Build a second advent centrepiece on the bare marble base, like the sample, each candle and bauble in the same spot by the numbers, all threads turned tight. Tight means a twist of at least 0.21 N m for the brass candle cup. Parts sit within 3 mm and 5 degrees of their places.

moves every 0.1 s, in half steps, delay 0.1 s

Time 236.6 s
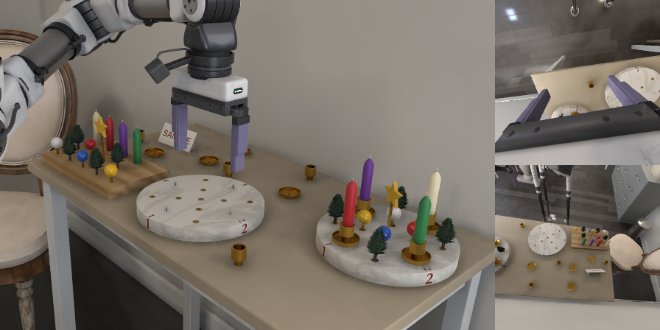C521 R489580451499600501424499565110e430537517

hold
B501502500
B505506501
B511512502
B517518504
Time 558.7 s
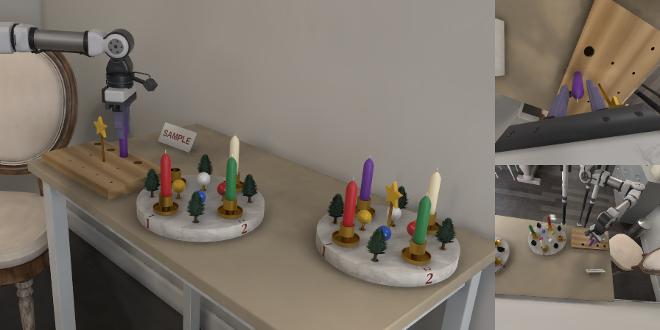C521 R424624596500600500490500400034e334564586

R500500500500500500466
hold
hold
hold
hold
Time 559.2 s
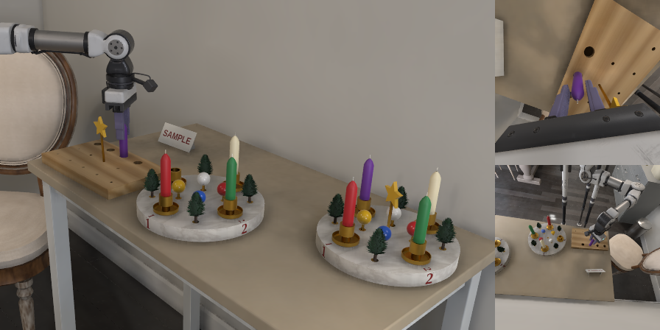C521 R424624596500600500490500400023e334564586

hold
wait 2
R500480500
R501460498
R509444489500492500500
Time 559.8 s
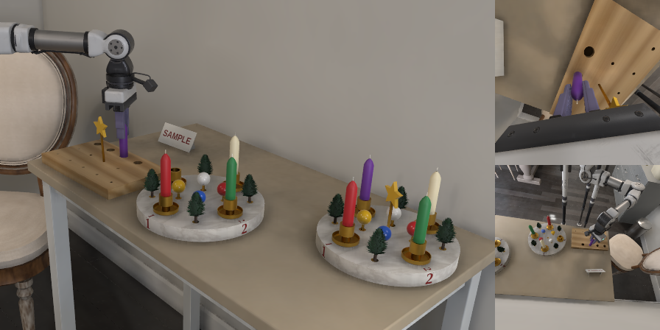C521 R424623596500600500490500400020e334563586

R520442475500486500500
R542450452500480500500
R562464432498476499500e558480511
R570472421497472500500e571480512
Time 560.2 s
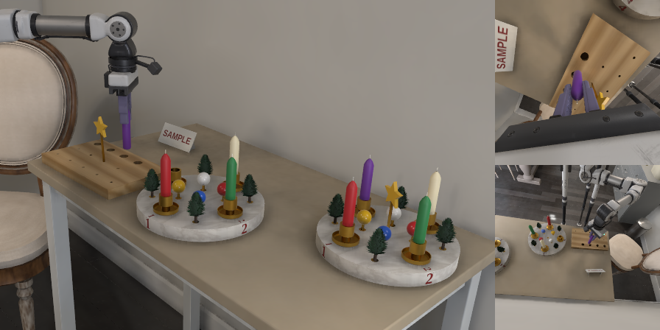C521 R429612591500600501499501400020e338557586

R573474418497470500500e580480509
R573472418500468500500
R573472418500468500500
R572474419500468500500
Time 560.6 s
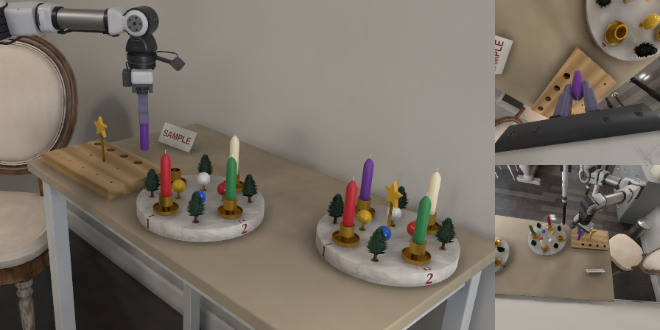C521 R443606575500600500520500402020e354552588

R572474419498470499500
R572480422498472499500
R565490427498476499500
R544514453500482500500
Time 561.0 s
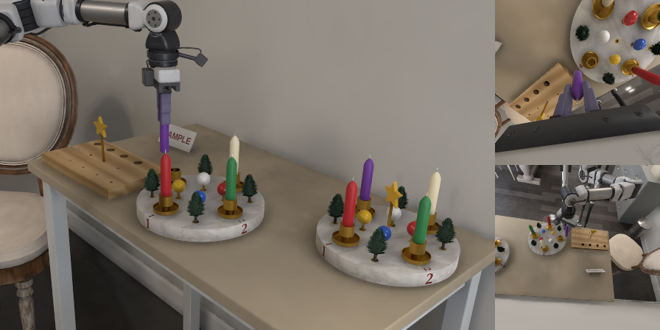C521 R458601558500600500540500408020e372546586

R518534478500488500500
R504530495
hold
hold
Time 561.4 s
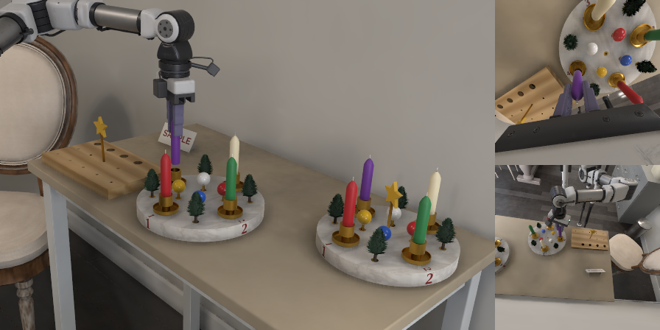C521 R464605552500600500549500413020e380547585

hold
R497510500
R496520499
R496524499
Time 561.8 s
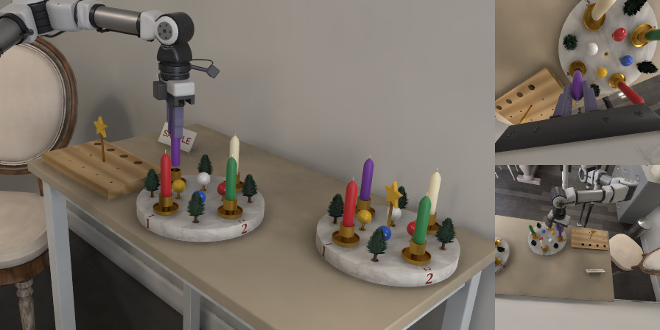C521 R464607552500600500549500413020e380547585

R498520499
hold
R500504500
hold
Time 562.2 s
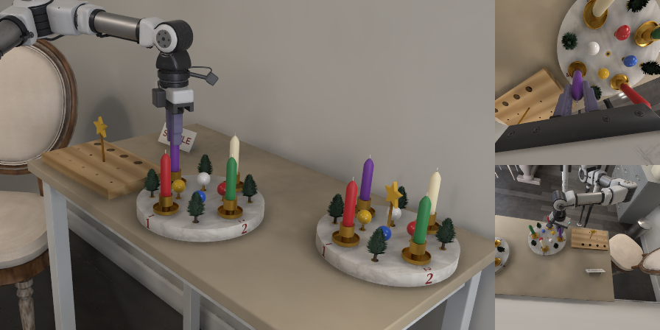C521 R463610552500600500549500413020e380549586

hold
R500506500
R500514500
R500520500
R500518500500500500514
hold
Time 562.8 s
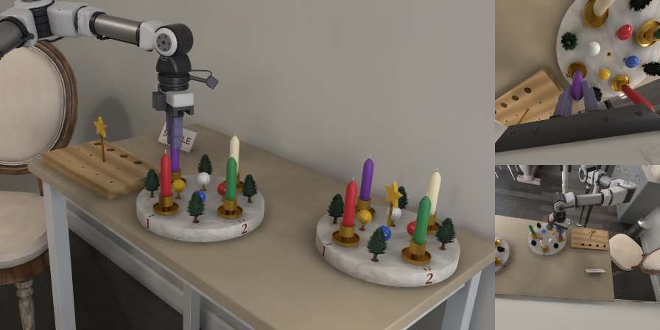C521 R463612552500600500549500413020e380550586

R500504500
hold
hold
hold
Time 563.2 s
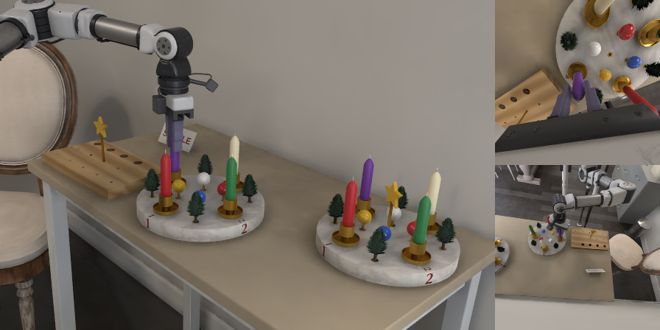C521 R463614552500600500549500413032e380550586

hold
hold
hold
R500480500
R500460500
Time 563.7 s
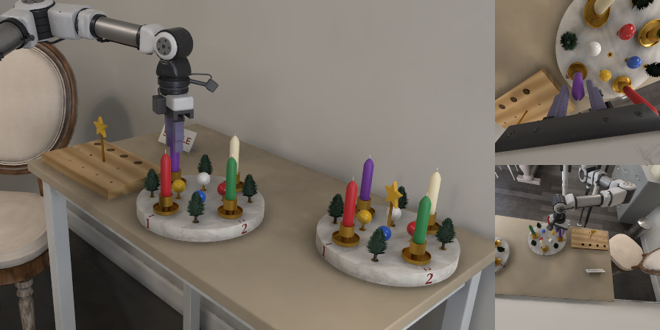C521 R463614552500600500549500413034e380550586

R500446500
R499444502500502500492
R496442505500510500500
R485442511500520500500
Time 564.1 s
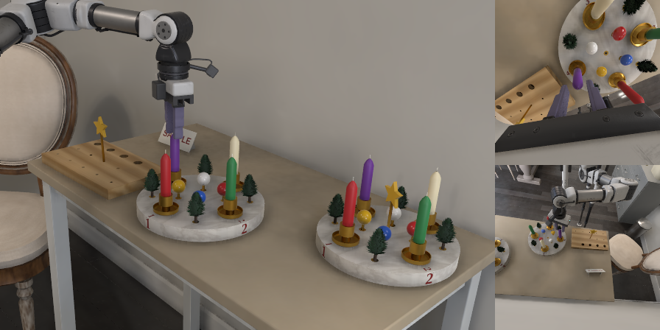C521 R463604552500600500548500412034e379546585

R456460528500536500500
R425480550500546500500e419520516
R408496562500556500500
R405502565500562500500
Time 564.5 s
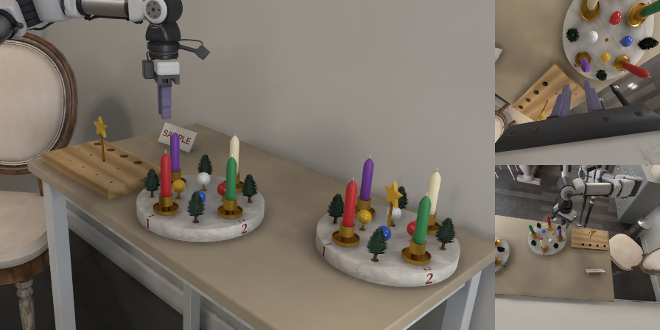C521 R455596557500600500527500404026e370545586

R405504565502568501500
R407502563502570501500
R407502566502570501500e399518487
R407502566502566501500e397502477
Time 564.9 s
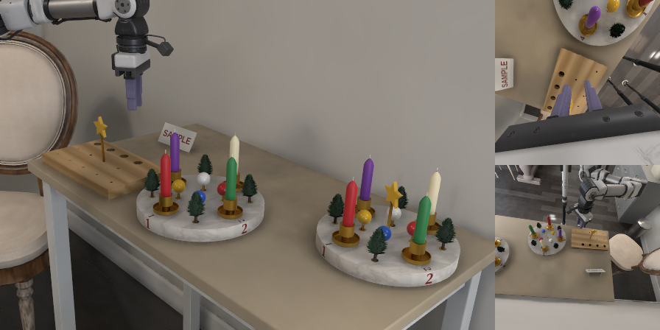C521 R436596570500600500481500402026e348552588

R408508562502560501500e405508474
R419516555502552501500e416510473
R445532538500540500500e444502477
R475540518500528500500e469502487
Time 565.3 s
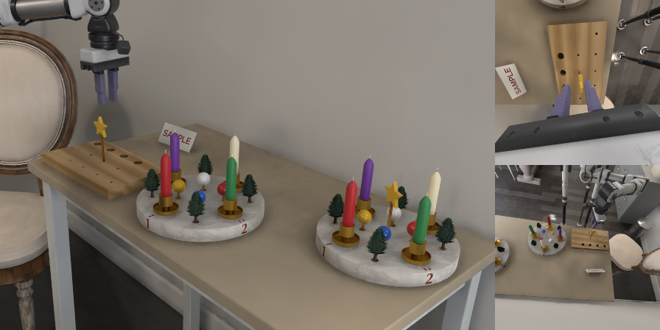C521 R417598583500600500442500418026e328555583

R492530504502516501500
hold
R500502500
hold
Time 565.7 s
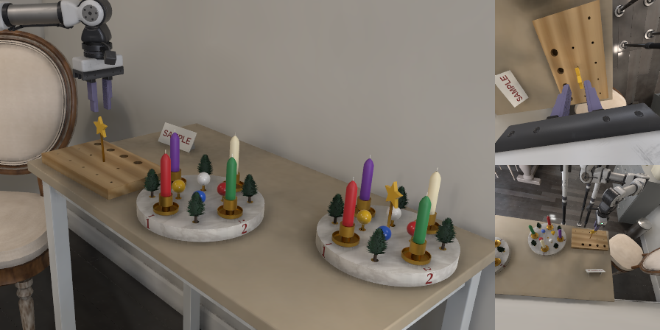C521 R414603585500600500432500427026e324555581

R502504501
R502518501
R500536500
R500548500
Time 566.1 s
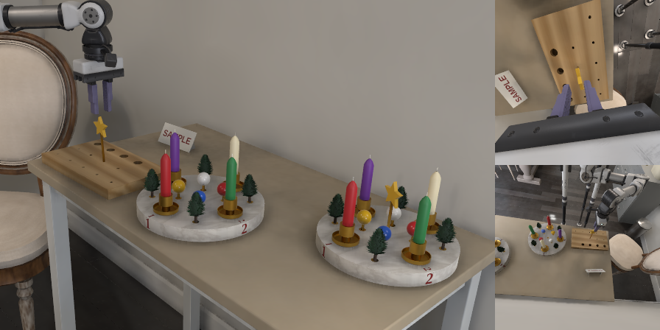C521 R414606585500600500432500427026e324556581

R500550500
R500546500
R500540500
R500524500
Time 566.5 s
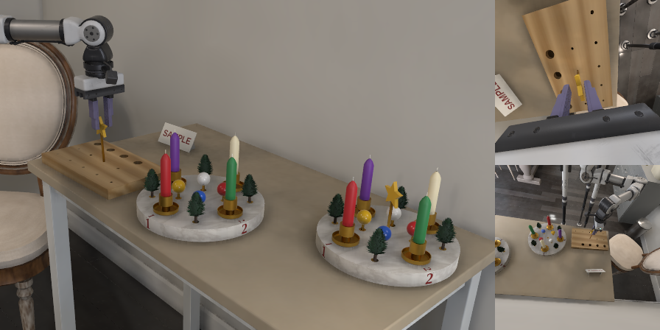C521 R414614585500600500432500427026e324560582

hold
R500500500
R500500500500500500474
hold
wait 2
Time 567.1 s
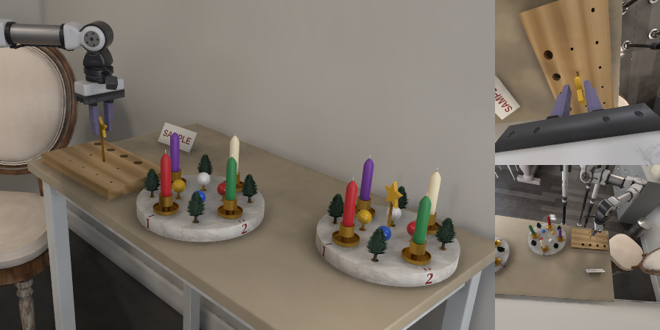C521 R414618585500600501432500427026e324562582

hold
hold
hold
hold
R500480500
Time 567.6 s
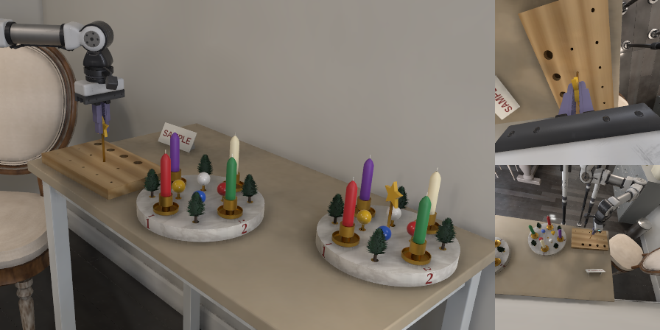C521 R414618585500600500432500427008e324562582

R501458498
R509440492
R522434482
R548436464
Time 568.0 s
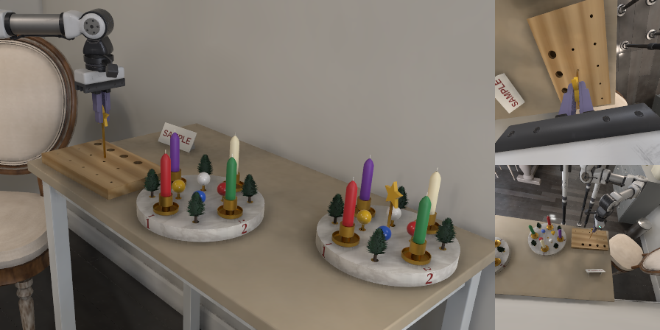C521 R415609584500600501432501427008e324558582

R568442449
R579446438497502500500
R581446437
R581444437
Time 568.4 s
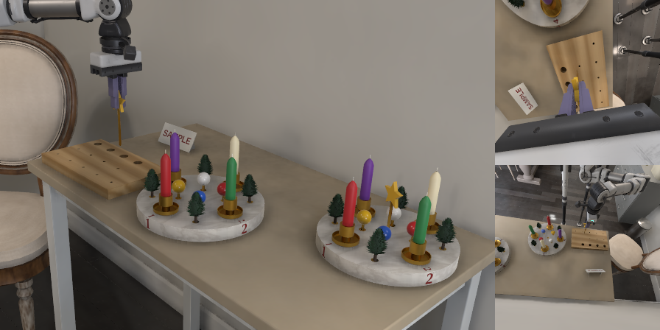C521 R429597574500600500431500427008e338550585

R579446438
R581446440501502498500
R581446440
R581446437
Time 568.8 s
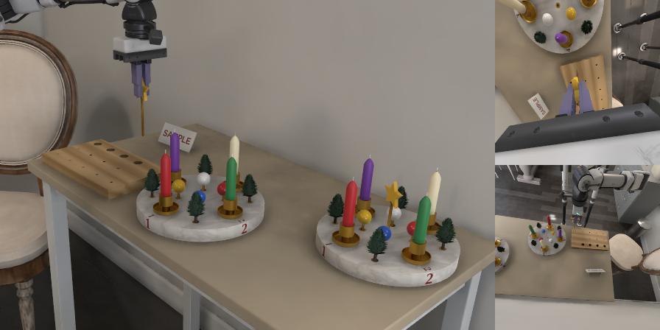C521 R445585561500600500431500428008e357541585

R581446437500502500500
R581446437
R581446440
R582452438498502499500
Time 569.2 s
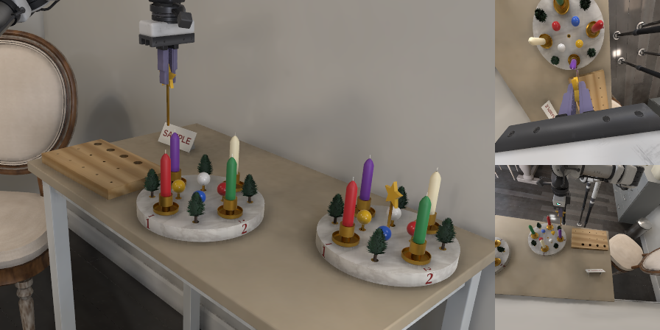C521 R462574548499600500430500429008e377533581

R582468438
R570512446
R553560458
R529596477
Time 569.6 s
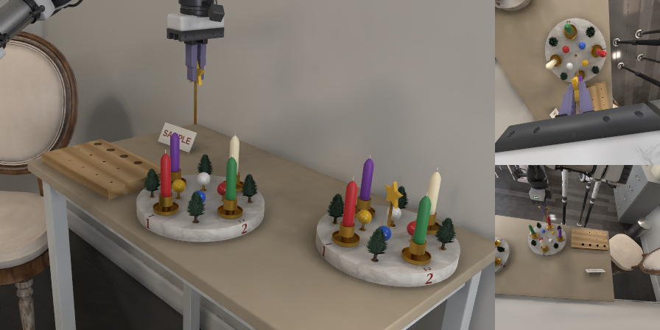C521 R477572537499600500429499429008e395530573

R512610492500502497500
R503612500
R499606502500502500500
R499586502
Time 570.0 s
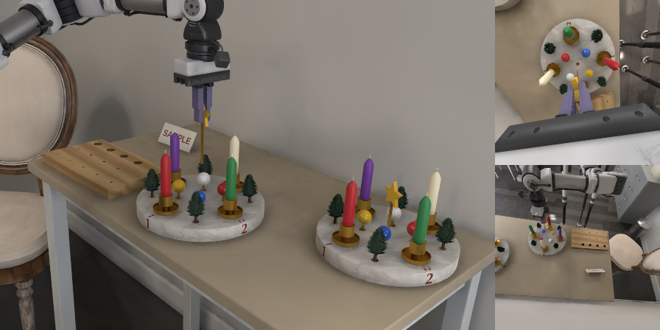C521 R480594535500600500429500430008e399538575

R500564500
R500534500
hold
hold
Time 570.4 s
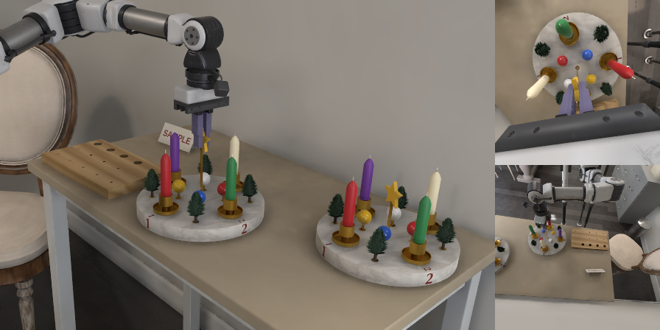C521 R480605535500600500428500430008e400545577

hold
R500514500
R502530501
R502534501
R500528500502502501500
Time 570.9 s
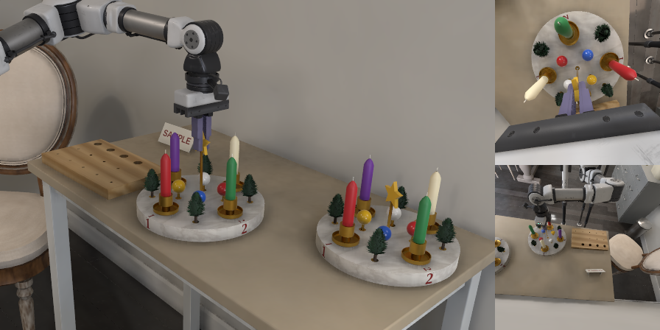C521 R480608535500600500428500430008e400546578

R498522499
R501518498500500500500
hold
hold
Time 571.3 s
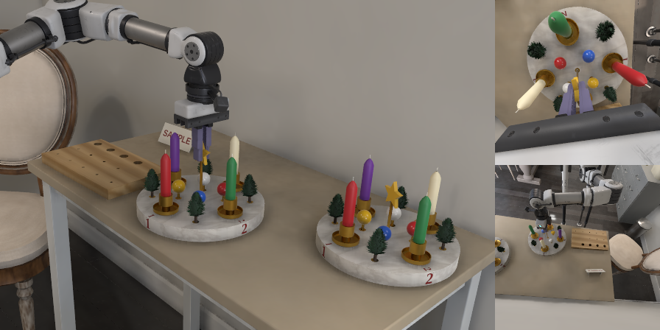C521 R480612535499600501428500431008e401548578

R499500502
hold
hold
hold
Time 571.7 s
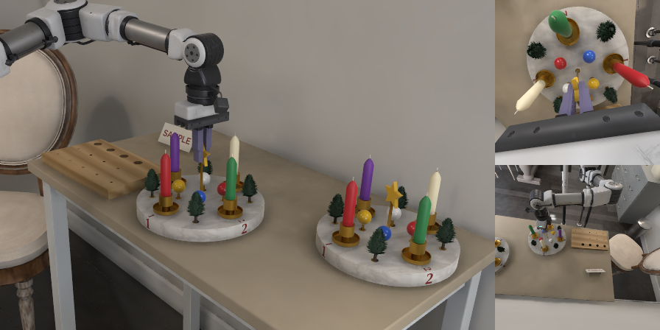C521 R480613535499600500428500430008e401548578

R500508500
R500514500
R500518500
R500516500
R500512500
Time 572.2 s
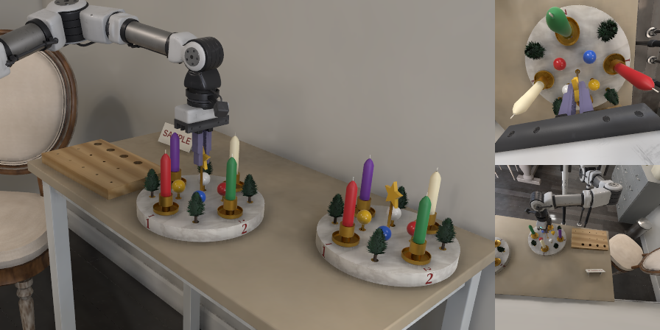C521 R480615535499600500428500430008e401549578

hold
hold
R500500500500500500510
R500500500500500500504
hold
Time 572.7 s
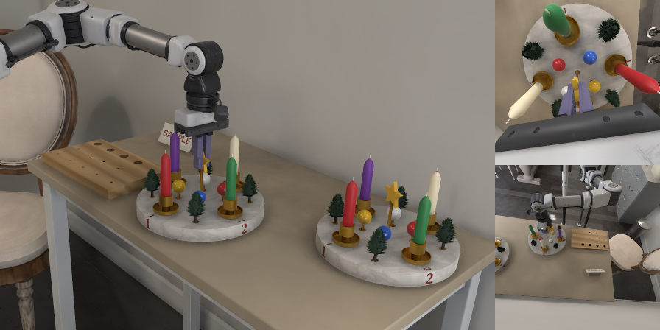C521 R480617535499600500428500430008e402550578

hold
hold
hold
R500500500500500500516
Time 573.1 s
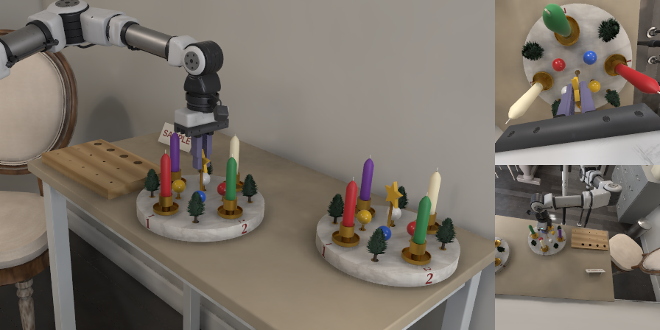C521 R480617535499600500428500430012e402550578

hold
hold
hold
hold
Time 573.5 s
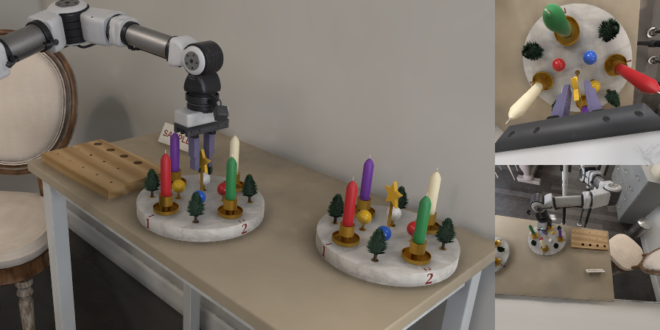C521 R480617535499600500428500430028e402550578

hold
hold
hold
R500476500500500500532
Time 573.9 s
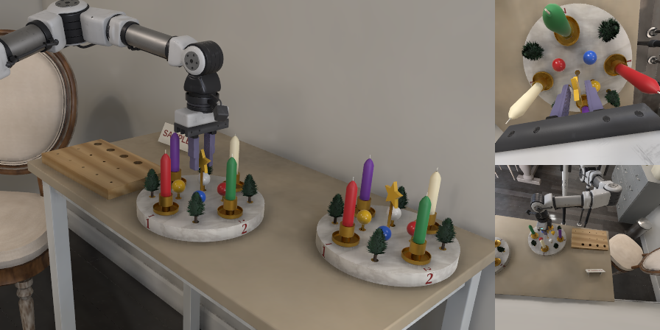C521 R480617535499600500428500430028e402550578

R500450500
R500430500
R500426500
R500424500
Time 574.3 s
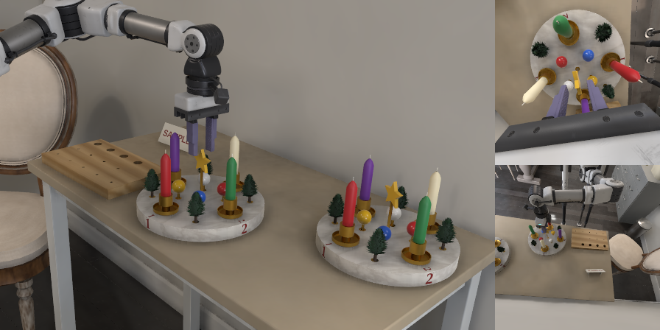C521 R480607535500600500428500430043e401546577

R501424498
R500424500
R500424500
R500432500
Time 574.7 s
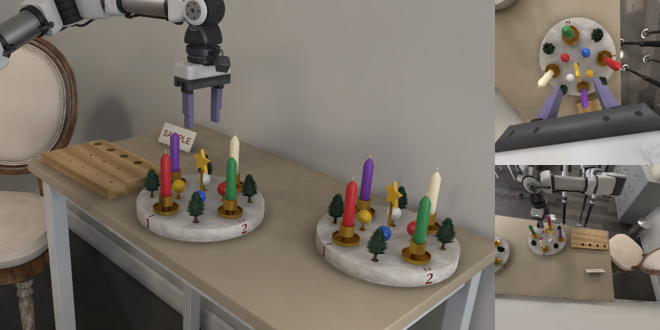C521 R480591535500600500428500430060e400539575

R501442498
R500466500500500500500
hold
hold
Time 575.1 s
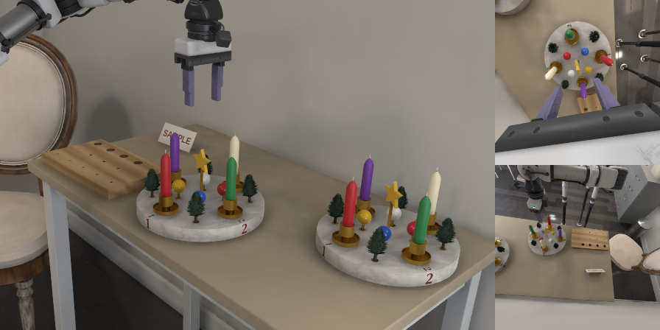C521 R480581535500600500428500430060e399534573

R500502500
hold
hold
hold
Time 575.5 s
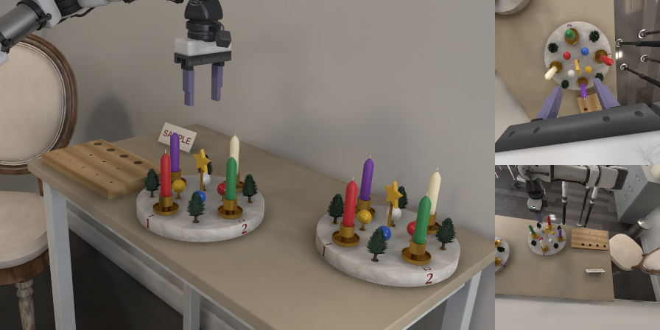C521 R480581535500600500428500430060e399534573

hold
hold
hold
hold
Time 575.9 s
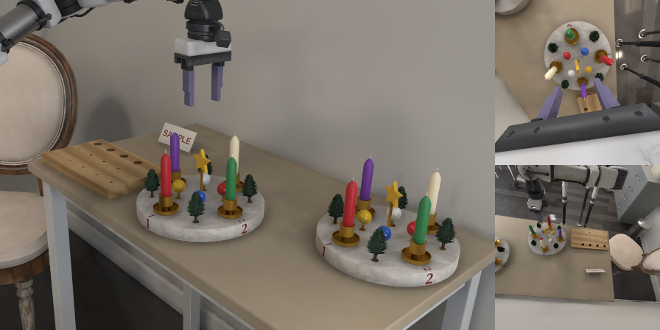C521 R480581535500600500428500430060e399534573

done
